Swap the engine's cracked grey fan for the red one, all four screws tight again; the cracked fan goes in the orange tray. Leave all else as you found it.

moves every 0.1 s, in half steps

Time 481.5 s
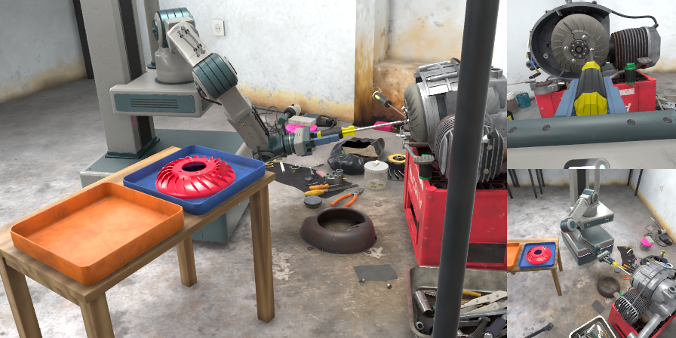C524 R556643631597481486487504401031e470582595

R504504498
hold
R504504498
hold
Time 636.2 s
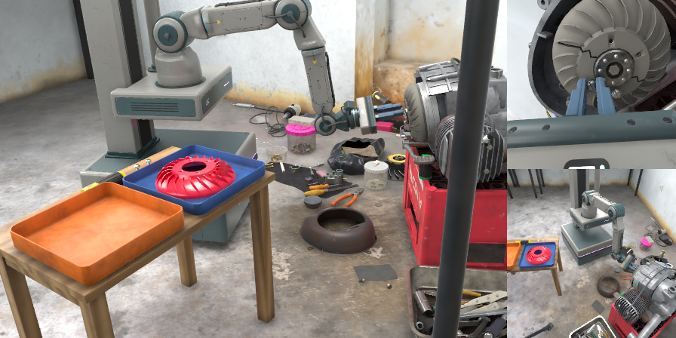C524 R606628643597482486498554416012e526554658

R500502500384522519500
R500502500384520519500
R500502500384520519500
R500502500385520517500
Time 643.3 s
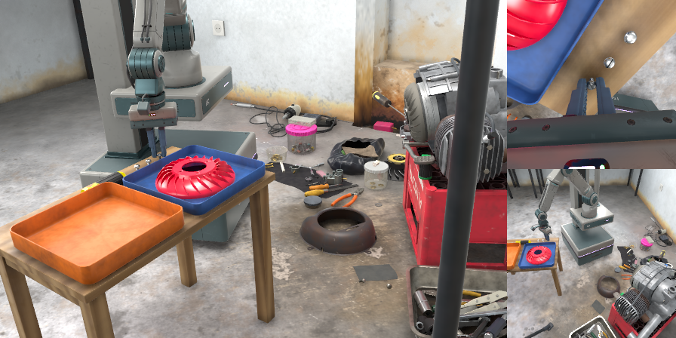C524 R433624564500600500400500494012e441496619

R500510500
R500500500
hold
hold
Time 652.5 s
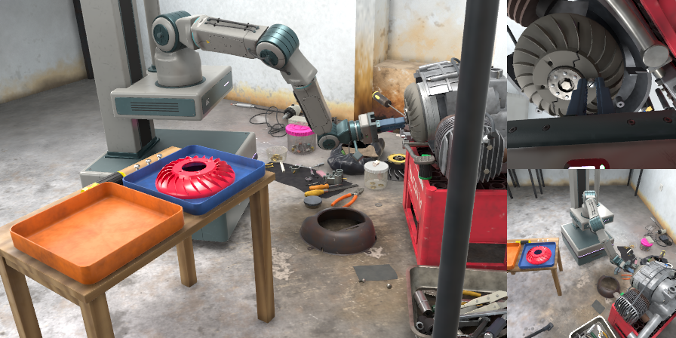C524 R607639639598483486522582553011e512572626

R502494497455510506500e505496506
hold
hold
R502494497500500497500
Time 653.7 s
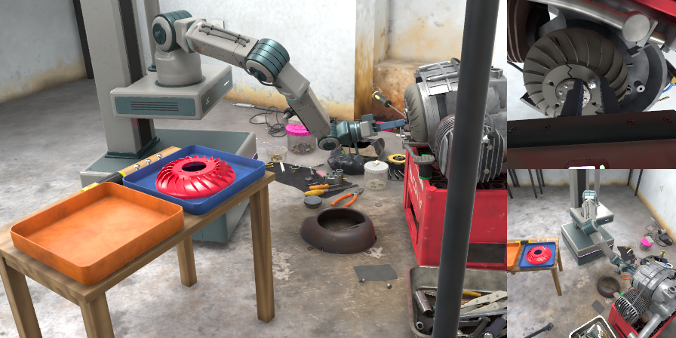C524 R607640639597482485519529594021e503581617

R498498499612476483500
R500500500610478482500
R500500500610478482500
R500500500612478483500
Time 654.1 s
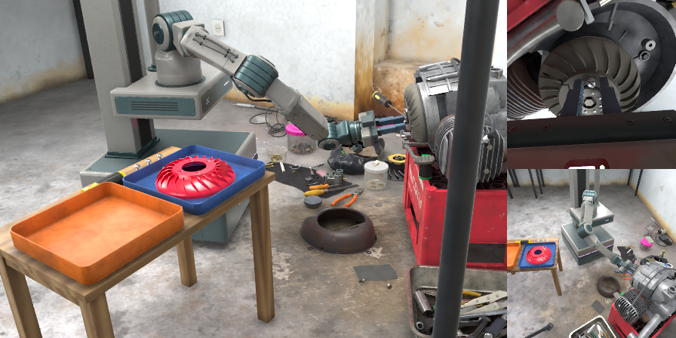C524 R607640639597482486504452588021e495590612

R498500499612476483500
R499500502610478482500
R500500500610478482500e479532494
R500500500613478482500e497508498
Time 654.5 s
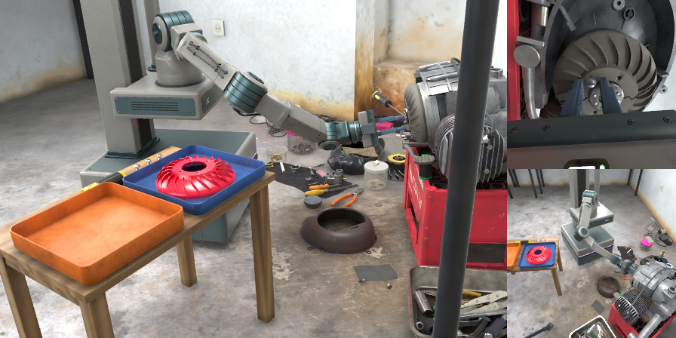C524 R607640639597482485487405529021e488599610

R500500500613476482500e506494499
R502500501612476483500e500500500
R502500501612476483500e497504500
R500500500609478483500e502500501
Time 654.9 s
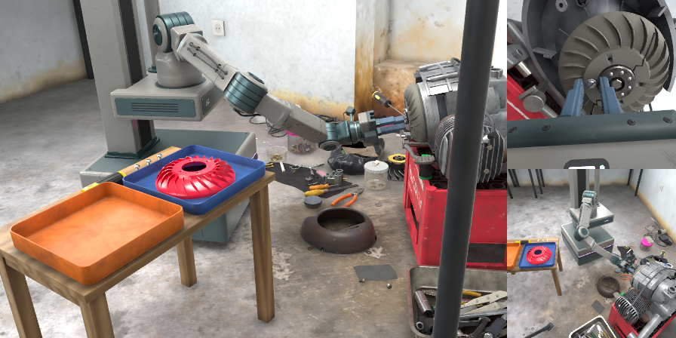C524 R607640639597482486477416451021e488599609

R500498500595482485500e502500501
R503500500575484488500e506492502
R503500500545490494500
R502500501517496498500
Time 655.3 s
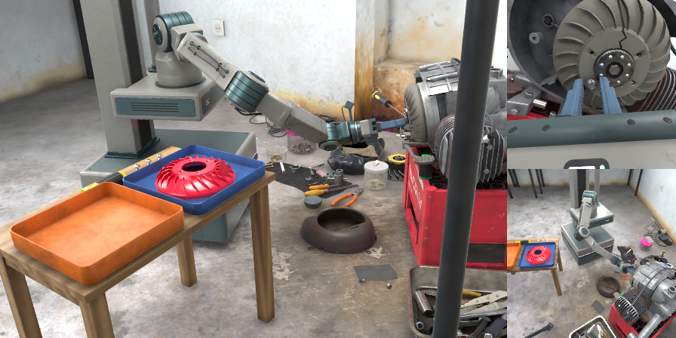C524 R607640639597482486479455413021e489598610

R500500500503500500500
hold
hold
R500500500457508507487e518476503
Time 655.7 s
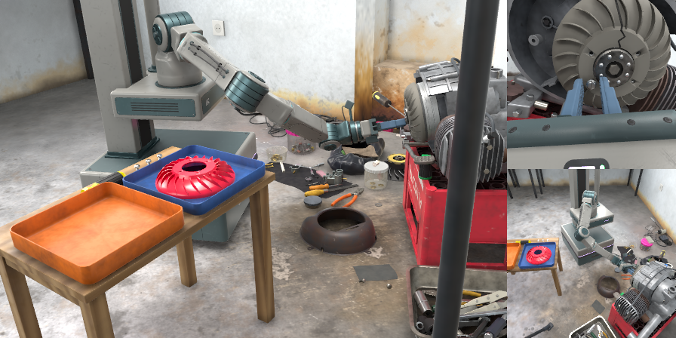C524 R607640639597482486479456413021e489598610

R498500499413518514500
R500498500388522517500
R500498500388524517500e545446520
R500498500388522517500
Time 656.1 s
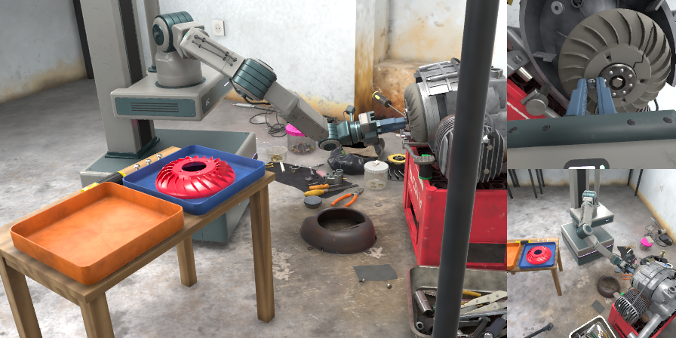C524 R607640639597482486478410462012e496589612

R500498500388522517496
R500500500388522517500
R500500500388522517500
R500500500388522517500
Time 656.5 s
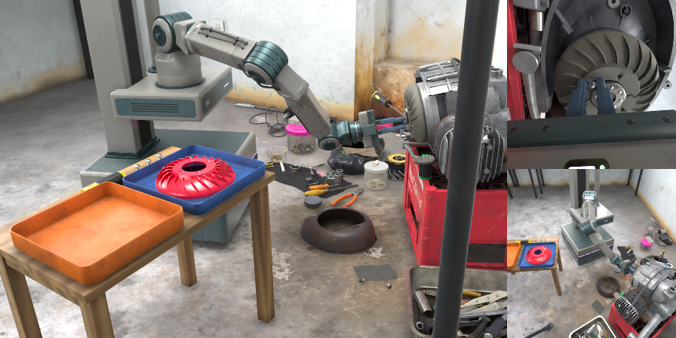C524 R607639639597482486487406530012e504580618

R500500500388522517500e542462543
R500500500388522517500
R500500500388522517500e525478530
R500500500388522517500e510492513
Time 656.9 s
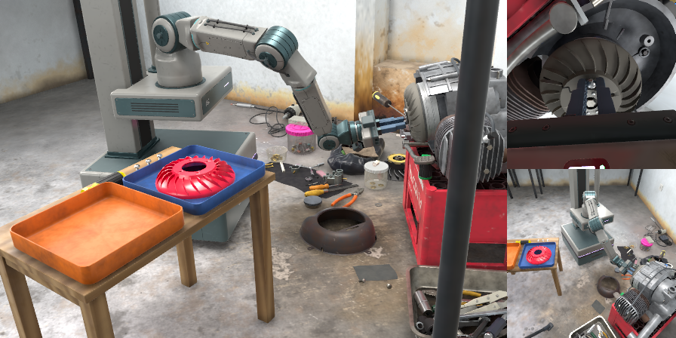C524 R607639639597482486507464593012e511573626

R500500500388522517500e500500500
R500500500388522517500e500498500
R501500498389524515500e498502499
R501500498388524517500e502500501
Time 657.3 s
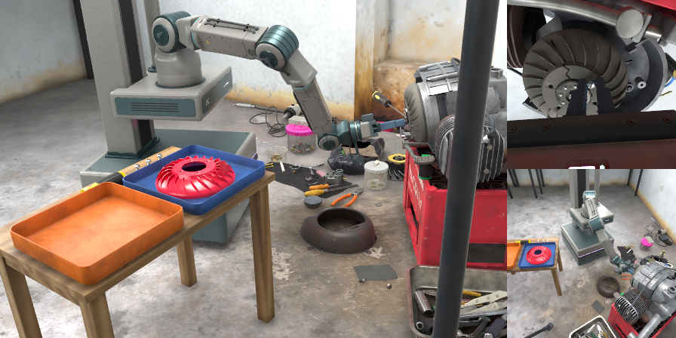C524 R607639639597482486520540589012e512573626

R500500497391522517500e502498501
R500500497405520515500e498498499
R500498497425516512500e500496500
R500498497455510506500
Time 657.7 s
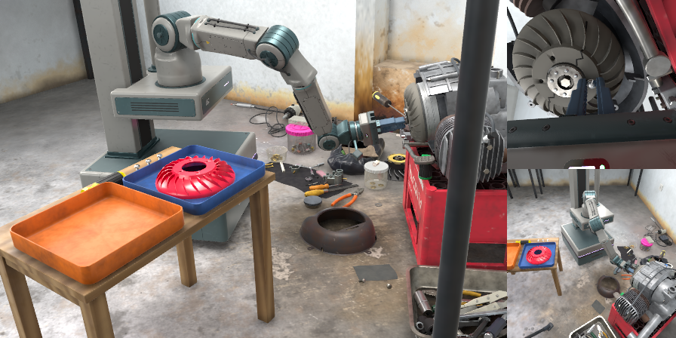C524 R607639639597482486522588542012e512573626

hold
R500498497497502500500
hold
hold
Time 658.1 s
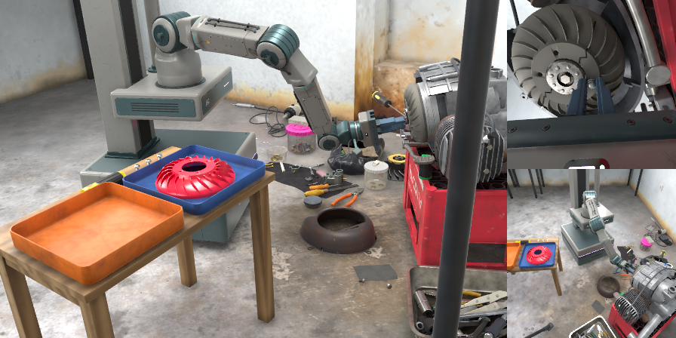C524 R607639639597482486522591534012e512572627

R500500497543492493510
R498500499588482487509
R498500499612478483500
R499500502613478482500
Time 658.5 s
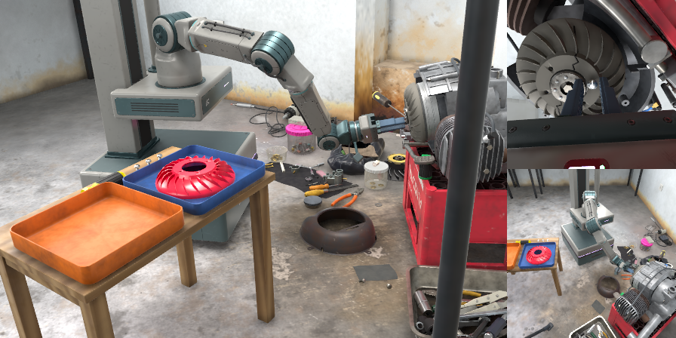C524 R607639638597482486522564574021e507576621

R497500500613478482500
R497500500612476483500
R499498502610476482500
R500500500610478482500
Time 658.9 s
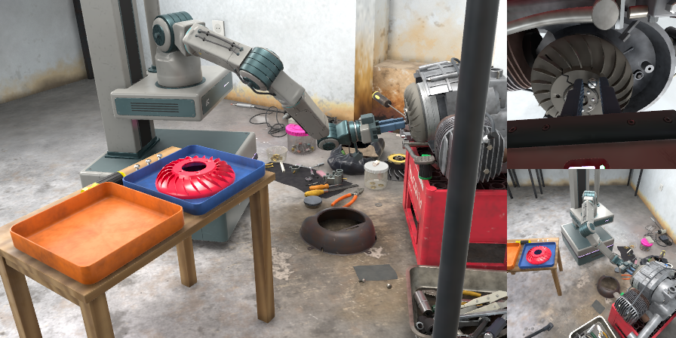C524 R607639639597482486513490599021e499585614

R500500500612478483500
R500500500612478483500
R500498500610476482500
R500500500610478482500e466544491
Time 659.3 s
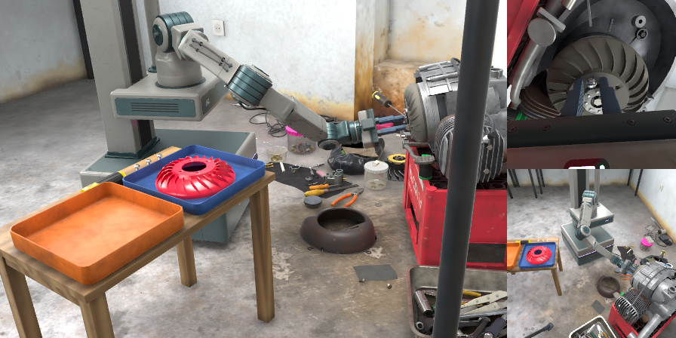C524 R607640639597482485498429570021e491595610

R500500497613478482500e482524497
R500500500613476482500e496506499
R500500500610476482500e500500500
R502500501610476482500e502498501
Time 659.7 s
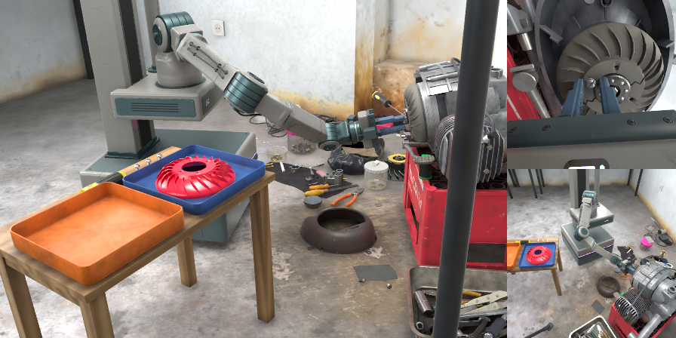C524 R607640639597482486480403489021e489599609

R502500501612478483500e500498500
R502500501609478483500e504494501
R500500500597480486500e498500499
R503500500577484489500e504494501
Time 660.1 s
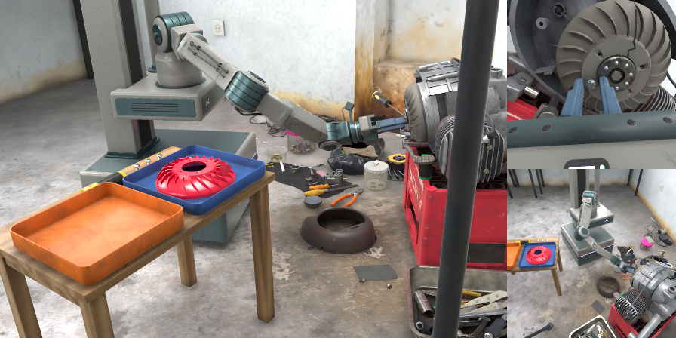C524 R607640639597482486477439424021e489598610

R501500498545490494500
R502498501517496498500
hold
hold
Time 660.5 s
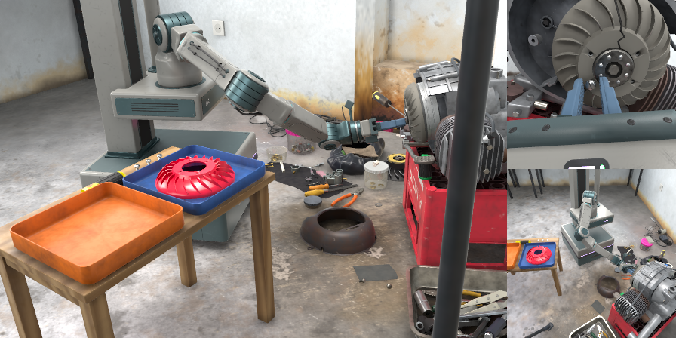C524 R607639639597482486479456413021e489598610

hold
R500500500452510506488e522474507
R500502500405520515500
R500500500377524518500
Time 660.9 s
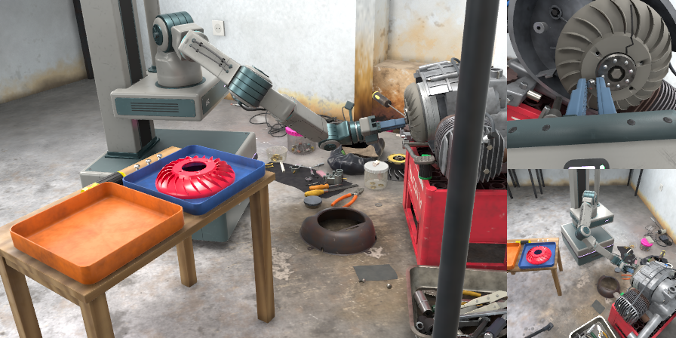C524 R607640639597482486477431431012e493593611

R500500500377524518500
R500500500377524518496
R500500500377526518500e548446532
R500500500376526520500
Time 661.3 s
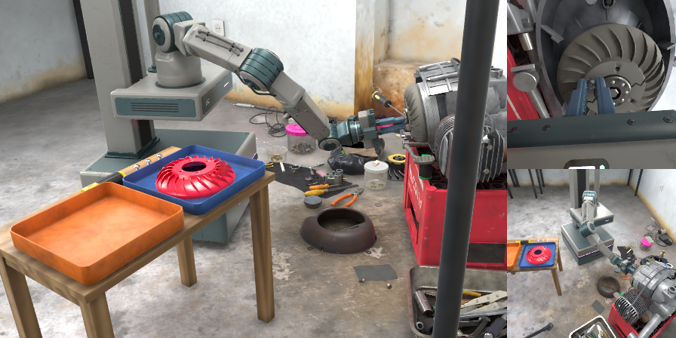C524 R607640639597482486483402511012e502583616

R500500500376526520500
R500500500377524518504
R500500500377524518500
R500500500377524518500e527478531
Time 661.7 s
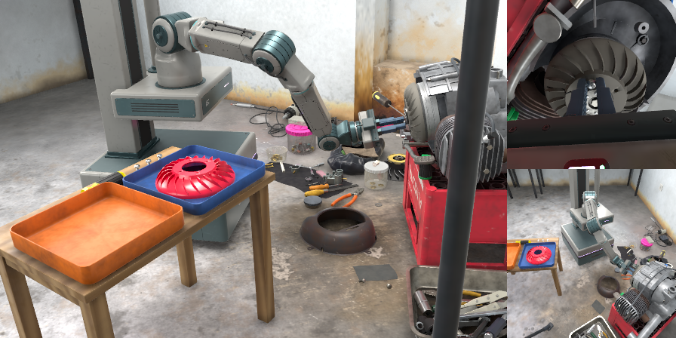C524 R607639639597481486502445584012e510575624

R500500500377526518500e515488519
R500500500377526518500e504496505
R500500500377526518500e498500499
R501500498377524518500e500500500
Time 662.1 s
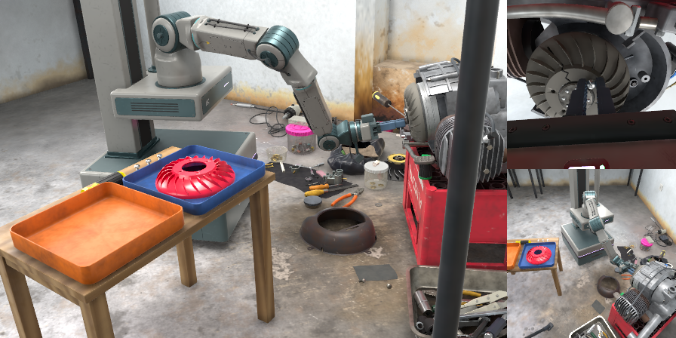C524 R607639639597481486519528594012e512573626

R500500497380524518500e500498500
R500500497397522516500e495502494
R500500497420518511500e495504494
R500500497454510507500
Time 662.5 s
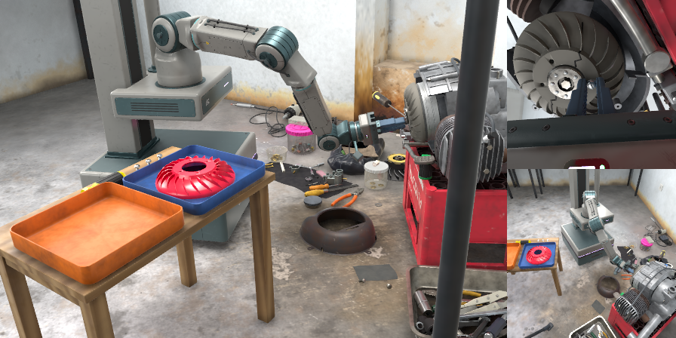C524 R607639639597481486523584549012e511573626

hold
hold
hold
R498500499549492492510
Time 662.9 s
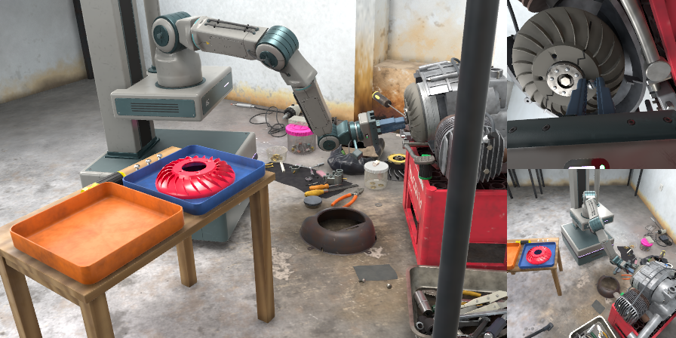C524 R607639639597482486523588541012e512573626

R498500499597482486509
R498500499623476482500
R499498502624474480500
R499500502624474480500
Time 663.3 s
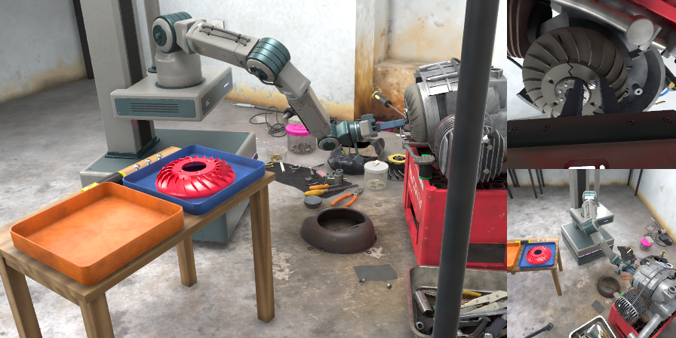C524 R607640638597482485521544587021e504580617

R499500502622474480500
R500500500622474480500
R498500499622474480500
R498498499623474482500
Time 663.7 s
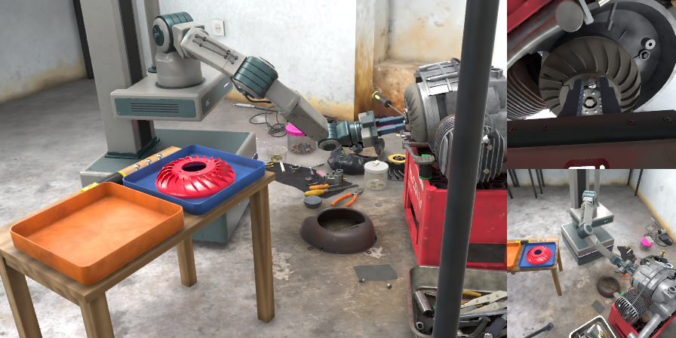C524 R607640639597482486503450587021e495591611

R500500500623474482500
R500500500624476480500e472538494
R500500500623476479500e490516500
R500498500622474480500e500500500
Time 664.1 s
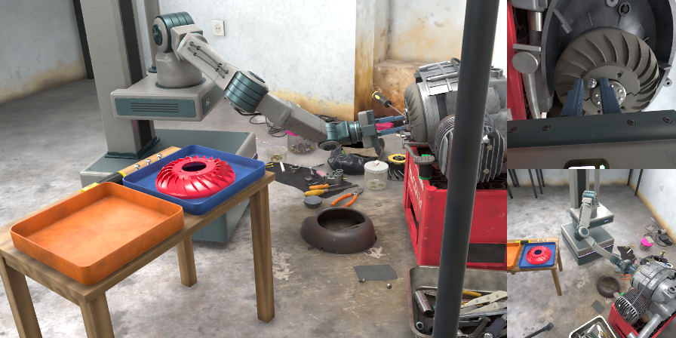C524 R607640639597482485487405528021e489598610

R500500500623474482500e500498500
R500500500623474482500e496504499
R502500501620476482500e502502501
R503502500603478484500e502504501
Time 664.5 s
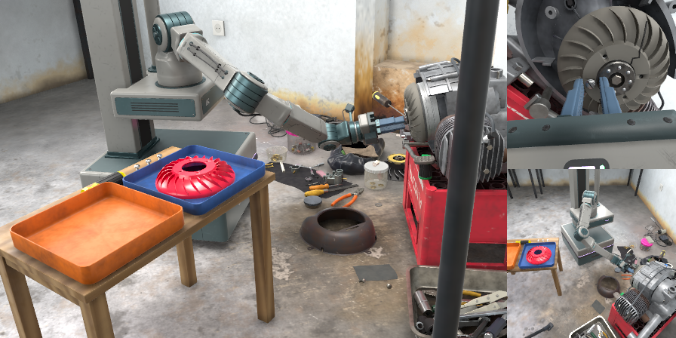C524 R607640639597482486477426437021e489599610

R503498502578484487500e508492503
R500500500546490493500
hold
hold
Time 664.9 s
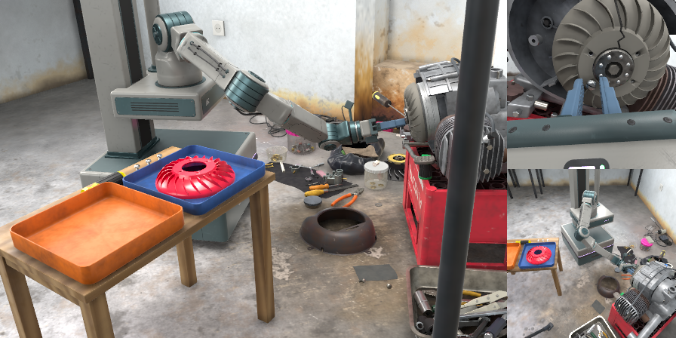C524 R607640639597482486479456412021e489598610

hold
R502500501454510507488e519476505
R502500501409518513500
R502498501385524517500e545446517
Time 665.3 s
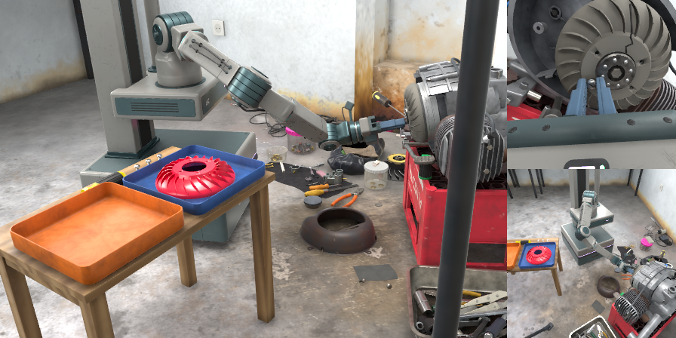C524 R607640639597482486477440423013e492594611

R502498501382524518500
R502498501381524519495
R502500501381524519504e547448531
R502500501382524518500
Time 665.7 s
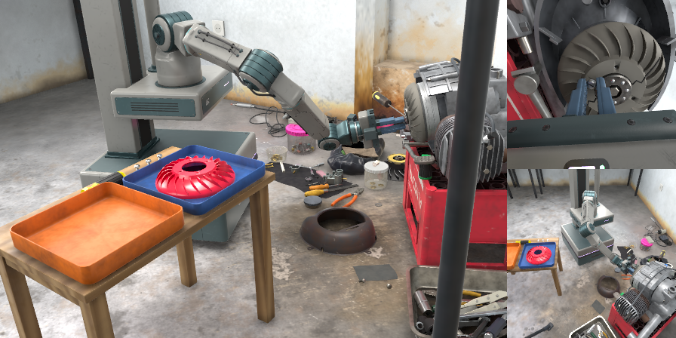C524 R607640639597482486481402495013e501584615

R502500501382524518500
R502500501381524519500e547456544
R502500501381524519500
R503500500381522519500e531472535
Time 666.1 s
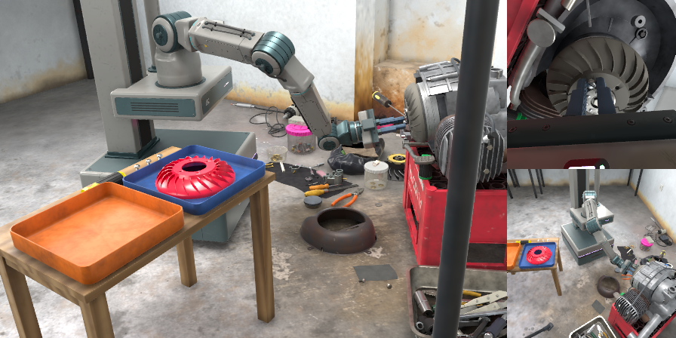C524 R607639639597481485499436577013e510575623

R503500500382522518500e515486519
R503500500382524518500e504496505
R501500498382524518500e505496506
R501500498382524518500e502500501
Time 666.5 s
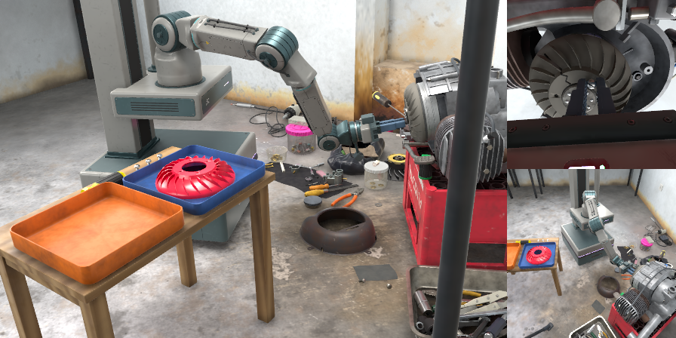C524 R607639639597481486516513598013e512573626

R501500498385524517500e500498500
R501500498399522516500e496506495
R501500498422518513500
R501500498454510507500
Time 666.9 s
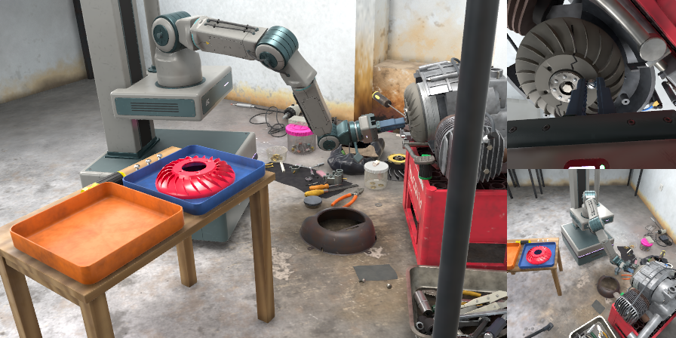C524 R607639639597482486523573564013e512573626

hold
hold
hold
R501500498545492494510
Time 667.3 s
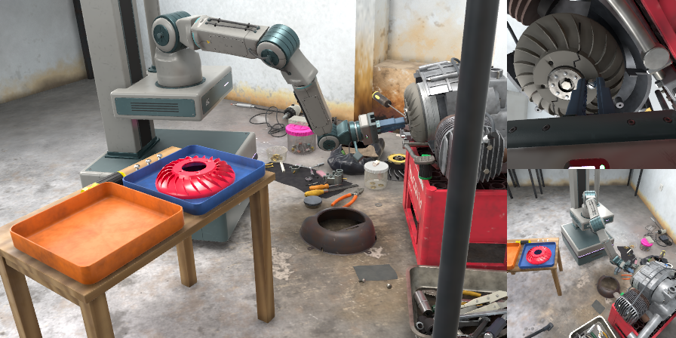C524 R607639639597482486523579557013e513572627

R500500497591482487508
R498500499616478481500
R499500502616476481500
R499500502616476481500
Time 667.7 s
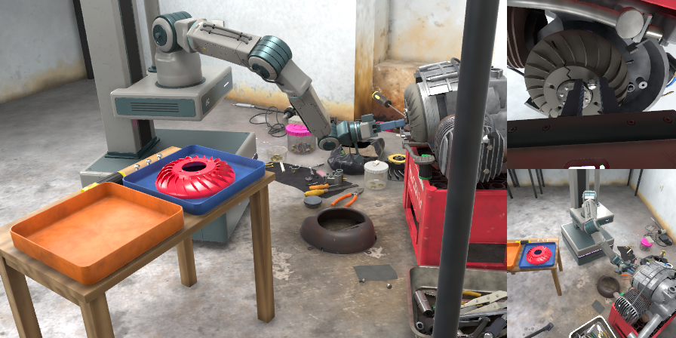C524 R607640639597482485518520596021e505579619

R498500499616476481500
R499500502616476481500
R500498500616476481500
R500498500616474481500
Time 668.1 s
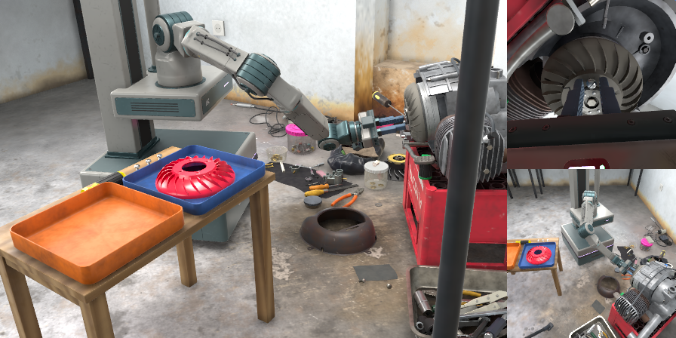C524 R607640639597482485502442582021e497589612

R500500500616474481500
R500500500616476481500
R500500500618476482500e473534492
R500500500618476482500e490512497
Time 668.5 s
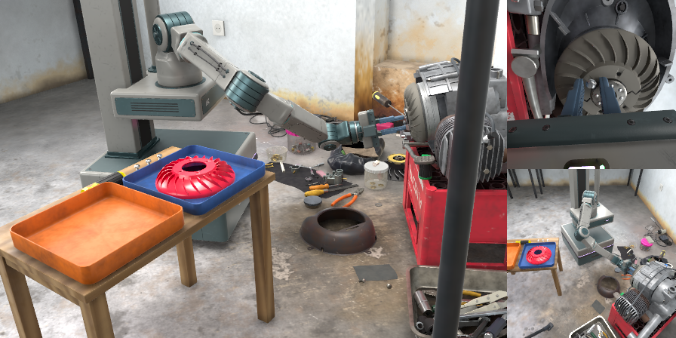C524 R607640639597482485485404523021e489598610

R500500500616476481500e496502499
R500500500616476481500e502498501
R500502500613476482500e504494501
R502498501598478485500
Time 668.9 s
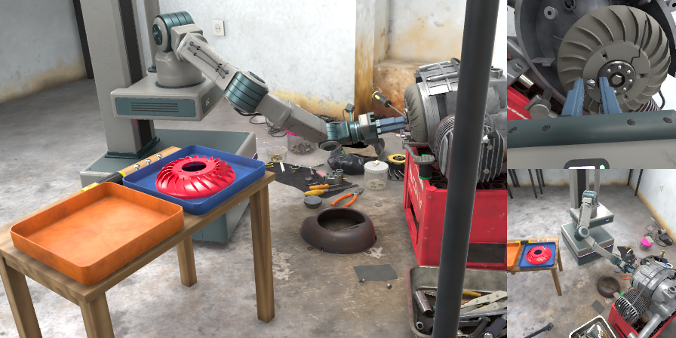C524 R607640639597481486476427436021e489598610

R503500500577484489500e500500500
R501500498546490493500e506494502
R502498501
hold
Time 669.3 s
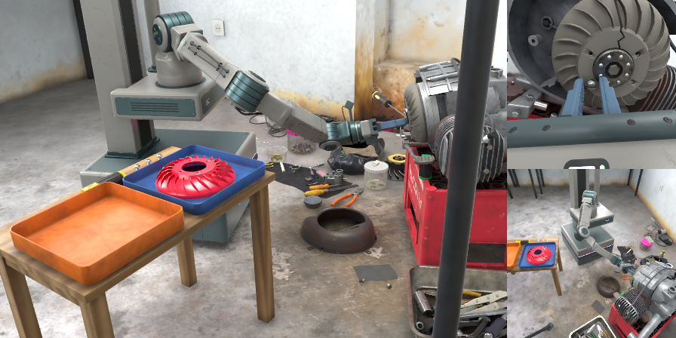C524 R607639639597481486479456413021e490598610

hold
R500500500455510508488
R500502500411518514500
R500500500387524518500e542446515
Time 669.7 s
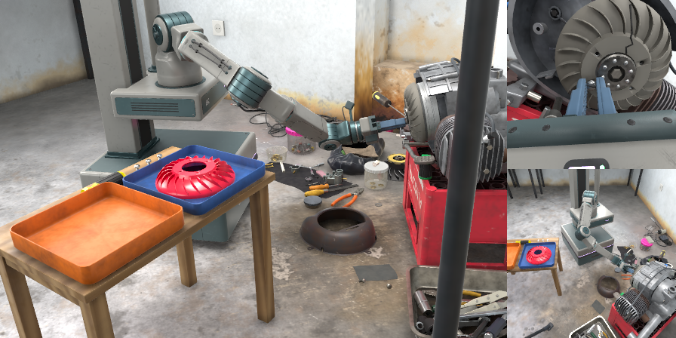C524 R607640639597482486477432430012e492594611

R500500500385524517500
R500500500385524517496
R500500500385522517500
R500500500384522519500e545450533
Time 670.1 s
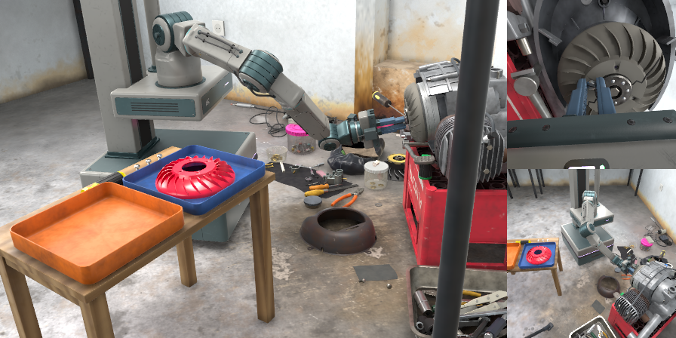C524 R607640639597482486482402504012e500585615

R500500500384524519500
R500500500385524517500
R500500500385524517500
R500500500385522517500
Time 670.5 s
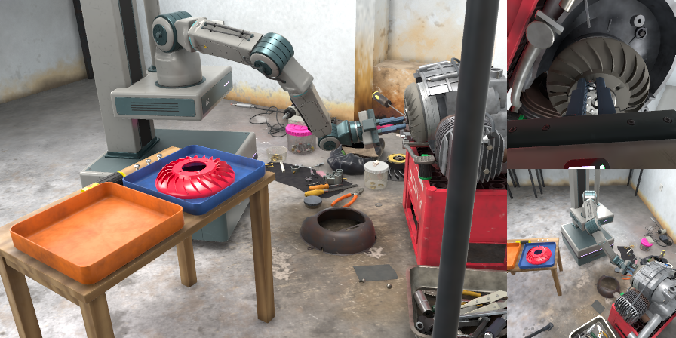C524 R607639639597482486499435576012e509576623

R500500500385522517500e522482524
R500500500385524517500e507494508
R500500500385524517500e502498501
R500500500385524517500e502496504
